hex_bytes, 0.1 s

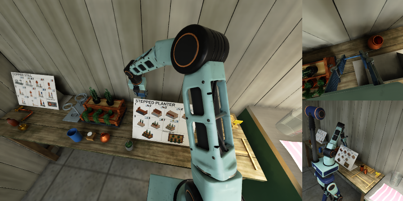R -70 523 589, 7 92 38, 99 -1 -16, 53. Base. Camera 759, 0 71 71, 100 0 0

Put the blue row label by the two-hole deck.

7F06DC7EF800800800B07800800800
